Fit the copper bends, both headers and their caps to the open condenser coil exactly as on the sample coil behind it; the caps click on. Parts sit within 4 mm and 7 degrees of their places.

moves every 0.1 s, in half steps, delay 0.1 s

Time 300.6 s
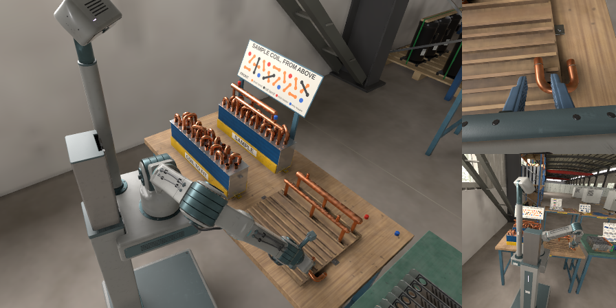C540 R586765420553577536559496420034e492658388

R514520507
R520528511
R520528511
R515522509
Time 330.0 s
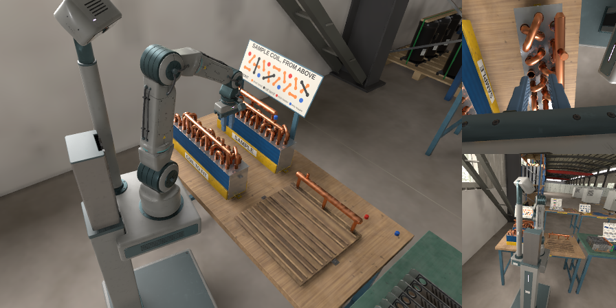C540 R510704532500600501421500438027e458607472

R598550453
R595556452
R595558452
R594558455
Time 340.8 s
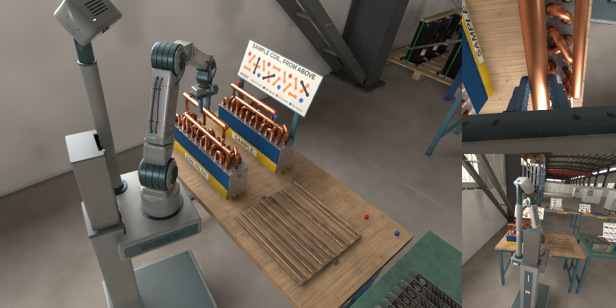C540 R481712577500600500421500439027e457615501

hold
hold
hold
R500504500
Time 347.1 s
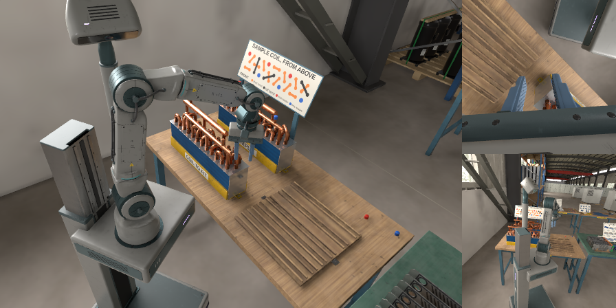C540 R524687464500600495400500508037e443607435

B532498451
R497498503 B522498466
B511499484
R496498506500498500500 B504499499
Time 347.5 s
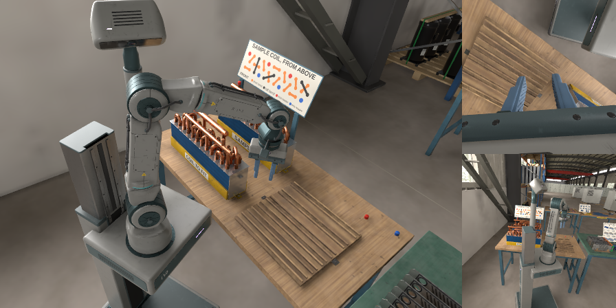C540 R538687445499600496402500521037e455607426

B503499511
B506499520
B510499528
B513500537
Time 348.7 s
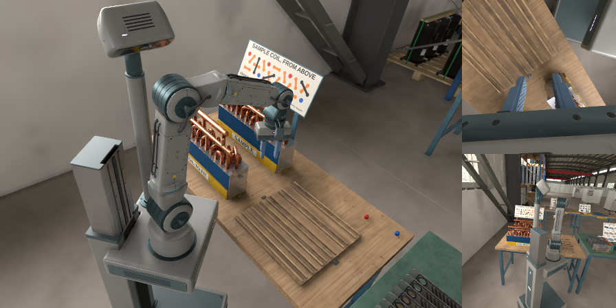C540 R544687474501600496401500484037e473607426

B532503592
B533503594
B533503594
B533503592
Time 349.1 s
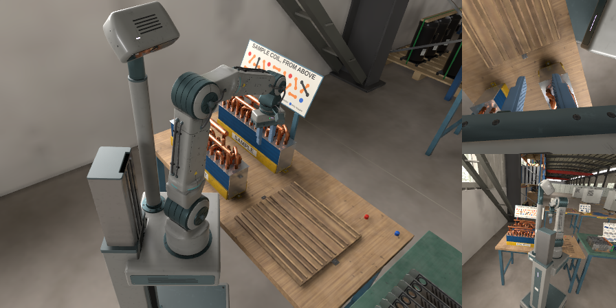C540 R541687495502600496408500460037e484607431

B532503591
B531503588
B530503583
B529503578
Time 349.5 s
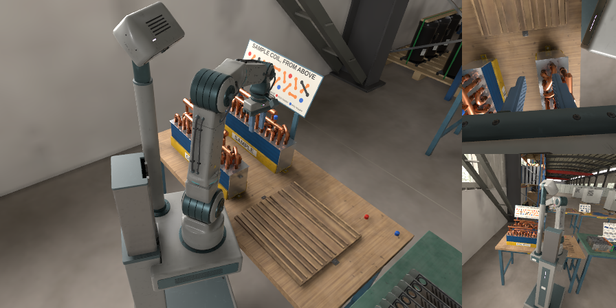C540 R534687514503600496421500439037e494607438

B527503572
B524502566
B521502558
R502500499 B519502550
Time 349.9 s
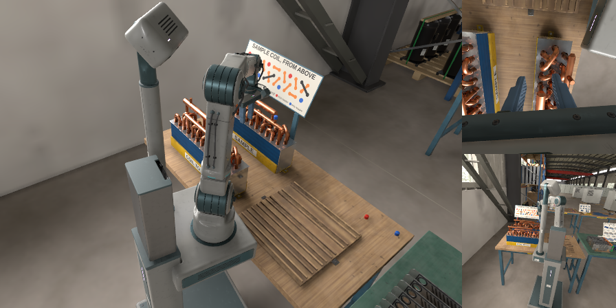C540 R524687528503600497435500424037e501607446

R502500499 B516502543
B513501534
B510501525
B507501516
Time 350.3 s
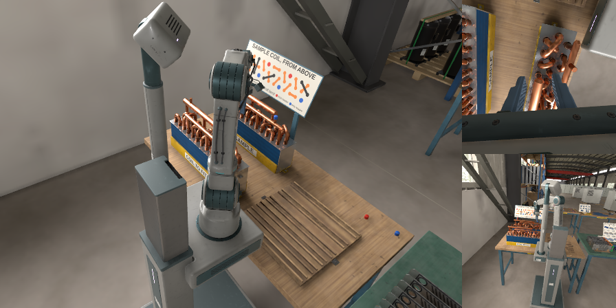C540 R518687535504600497444500417037e505607451

R502500499 B503501508
hold
hold
hold
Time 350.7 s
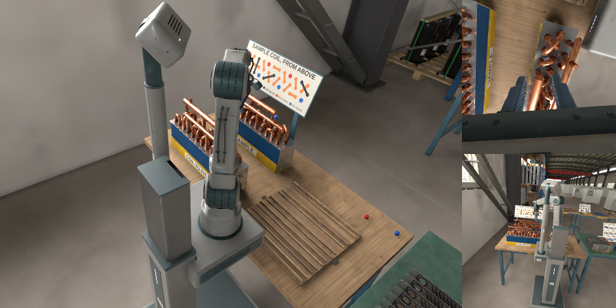C540 R517687536504600497446500416037e506607453

hold
R515506494 B500500500
R535514485
R564526472500498500500
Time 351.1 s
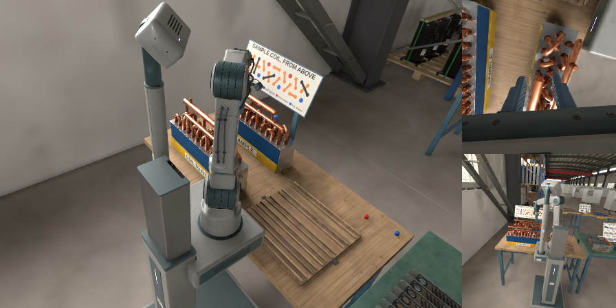C540 R519688535504600497446500416037e506607453

R584536463499494498500
R599542457499492498500
R604544457498490496500
R604544457498488496500
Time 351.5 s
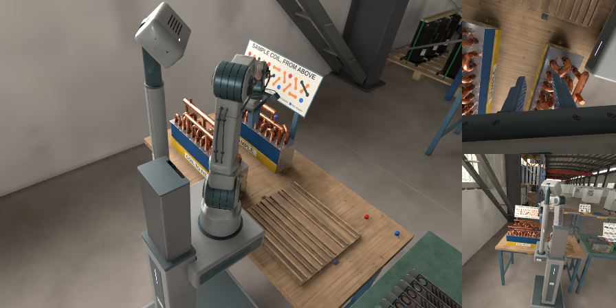C540 R536695528505600497449500414037e507607451

R604544457498486496500
R603544456498486496500
R605544455498486496500
R603544456498486494500
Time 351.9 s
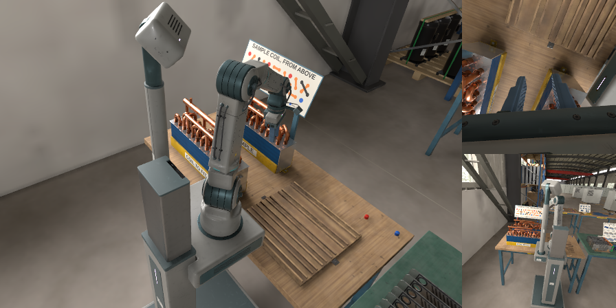C540 R558704519507600496458500409037e510607454

R604544457498486494500
R604544457498486494500
R606544458500488496500
R606544458500488496500
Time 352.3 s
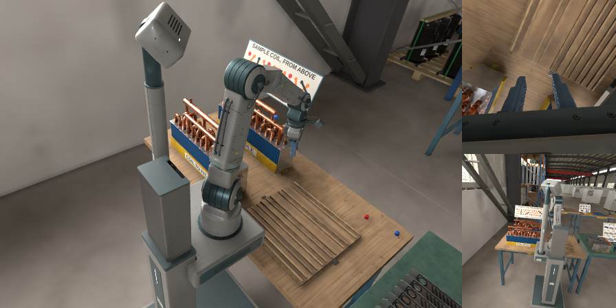C540 R579713510511599496467500406037e516609461

R605544457500486496500
R604544457498486494500
R604544457498486494500
R604544459500486496500
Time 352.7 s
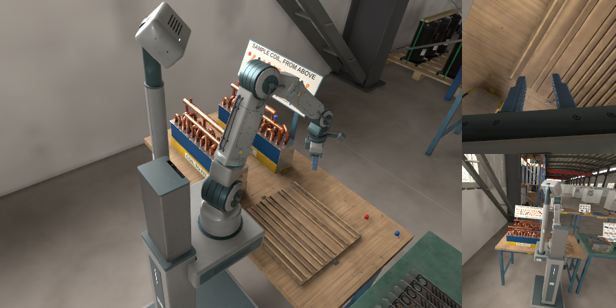C540 R601723502514599496476499403037e527613469

R604544457500486496500
R604544457499486494500
R604544459499486494500
R604544459500486496500
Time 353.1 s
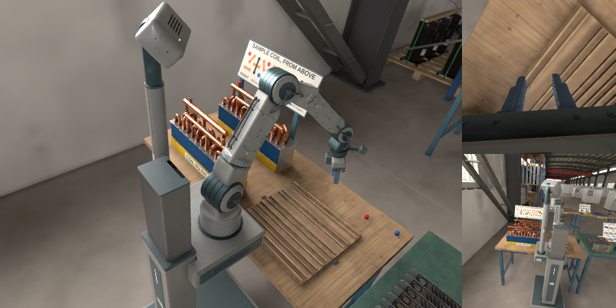C540 R622732493517598497486500401037e543620474

R605544457500488496500
R604544457500488496500
R604544459502486495500
R604544459502486495500
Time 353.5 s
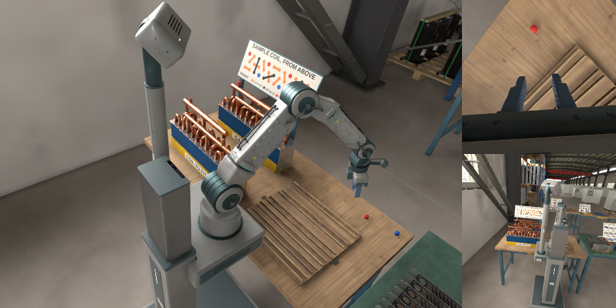C540 R644741484520598499495500400037e560630472

R604544459499486494500
R603544460499486494500
R604544459500486496500
R604542459502488495500
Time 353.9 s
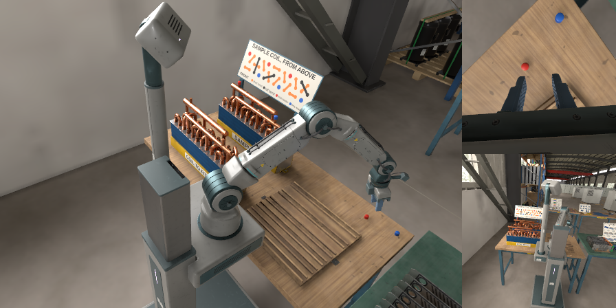C540 R665750476523597501505500400037e576643467

R603542460502490495500
R592538467500492496500
R581534470
R558524479
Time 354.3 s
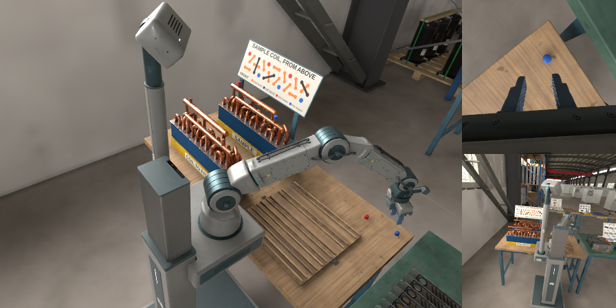C540 R685758467525597503511500401037e589662460

R536514489
R515504495
R504502500
hold
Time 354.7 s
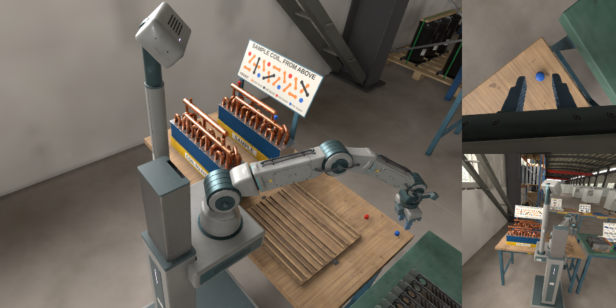C540 R692761465526597503511500401037e594673457

hold
R498516501500498500497
R496534500
R495558498
R495568498
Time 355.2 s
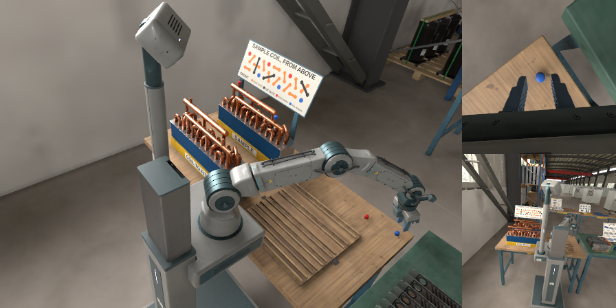C540 R691766465526597503512500401034e595675457

R496558500
R498538501
R500516500
hold
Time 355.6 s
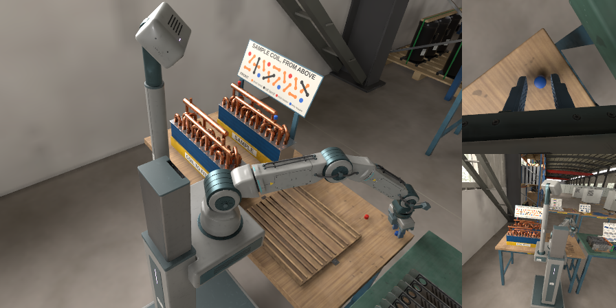C540 R690776465526597503512500401034e596681457

hold
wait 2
R500500500500500500466
hold
hold
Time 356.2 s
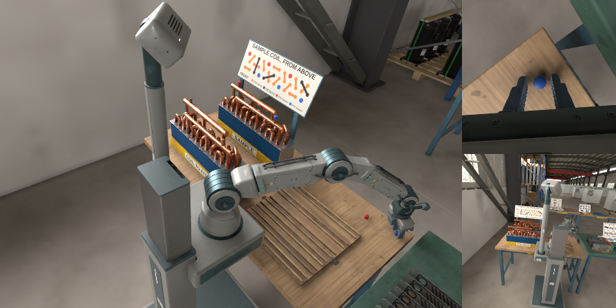C540 R691776465526597503512500401032e597681457

hold
R500496500
R500484500
R496466502
R479444507
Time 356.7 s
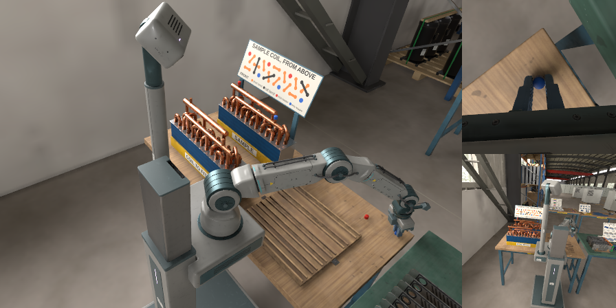C540 R691775465526597503512500401017e596680457

R455430513
R426434521
R405450528
R396460532
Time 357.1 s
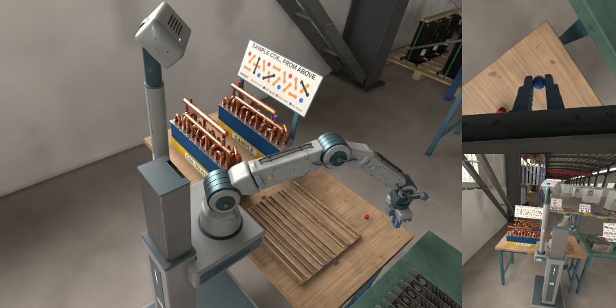C540 R682763467526596503512500401017e590664459

R396458532
R396458532
R396460532
R396460532
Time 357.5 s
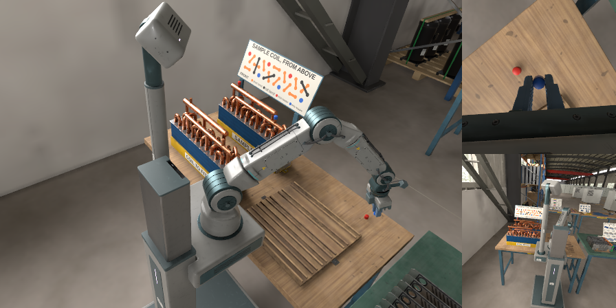C540 R661755474526596503513500401017e577644463

R396458532
R396458532
R396460532
R398460531
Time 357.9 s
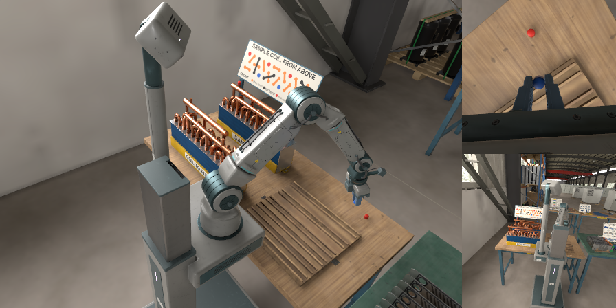C540 R640746480526596503513500401017e562629467

R398460531
R399460533
R397460534
R398458531
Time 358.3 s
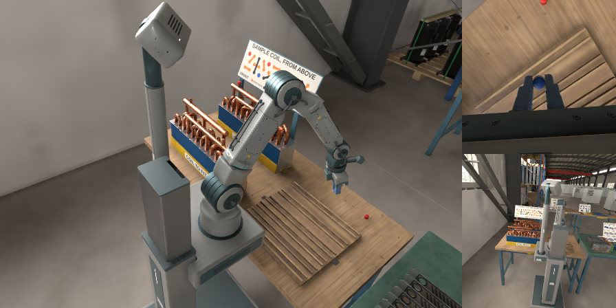C540 R619738487526596503513500401017e544619468

R398458531
R398460531
R396460532
R398460531
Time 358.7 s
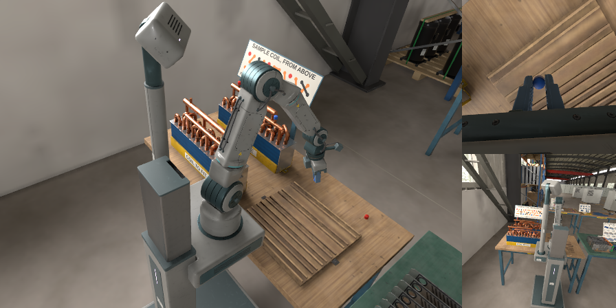C540 R598730493526597503513500401017e526611464

R398460531500498500500
R399460533
R399460533
R398460531
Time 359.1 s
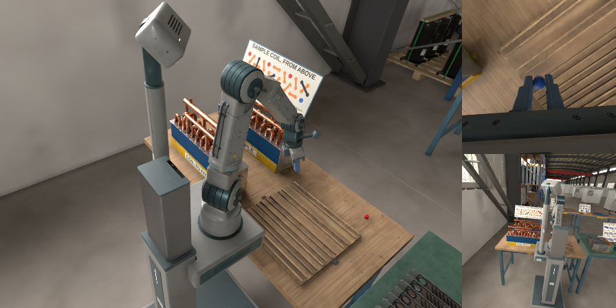C540 R577721500526596504514500401017e513607452

R398458531
R396458532
R397460534
R399460533
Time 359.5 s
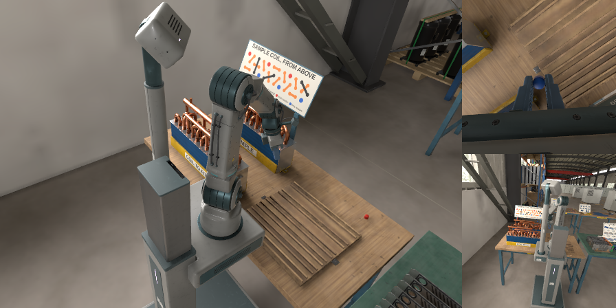C540 R555713506526596504514500401017e506606440

R399460533
R397458534
R396460536
R396460536
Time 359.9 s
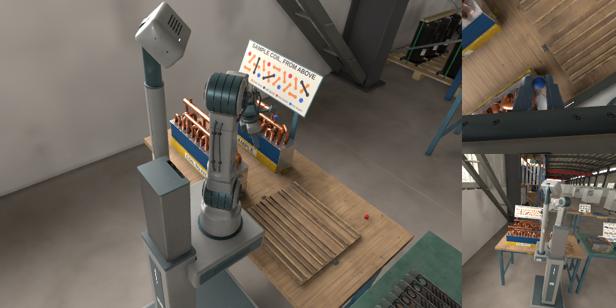C540 R534705512526596504514500401017e503607434

R397462534e505498511
R404468531500498500500e506498519
R416480528e502498525
R437500521
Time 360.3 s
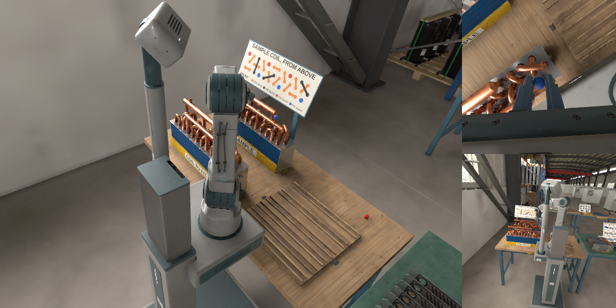C540 R514697519526596504514500401017e503606435

R458516514
R481526506
R493526503
R498516501
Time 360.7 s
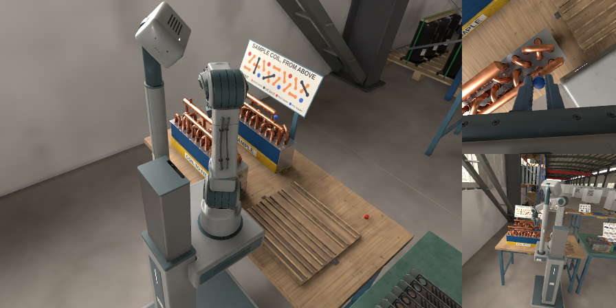C540 R504699522526596504514500401017e503606440

hold
R502500499
hold
hold
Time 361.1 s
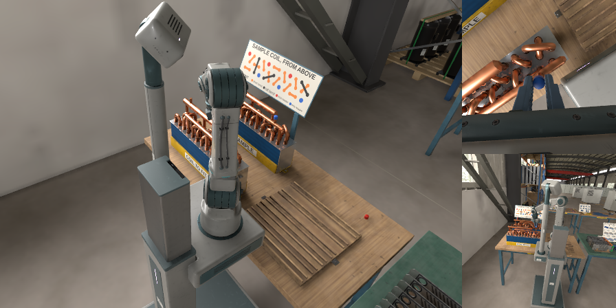C540 R504701522526597504514500401017e503606441

hold
R497510497
R494518496
R494520496
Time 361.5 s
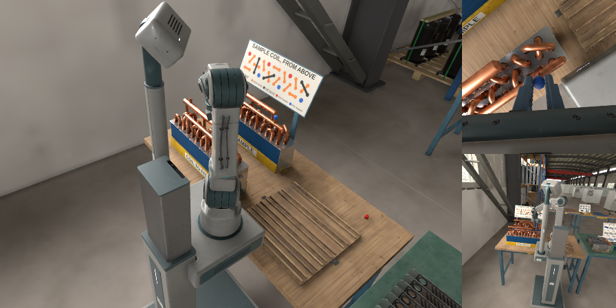C540 R504702521526597504514500401017e503606441

R497516499
R504516500
R509514500
R504512500
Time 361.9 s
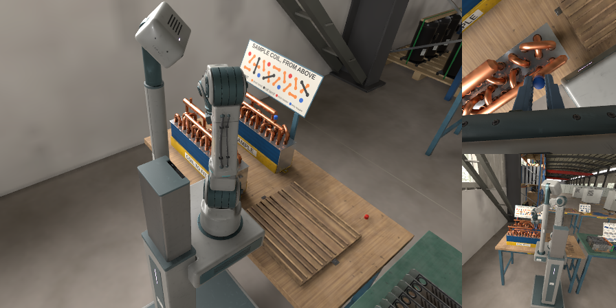C540 R504706521526597504514500401017e503606443

R498510501
R497510499
hold
hold
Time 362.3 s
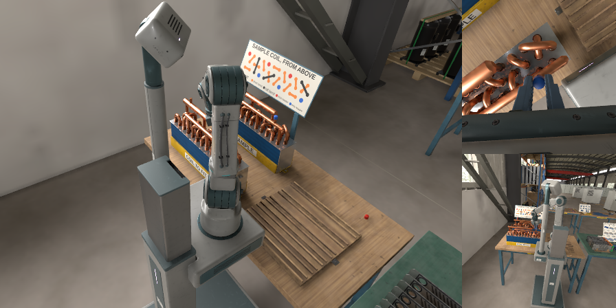C540 R504708521526597504514500401017e503606445

hold
R500508500
R500516500
R500518500
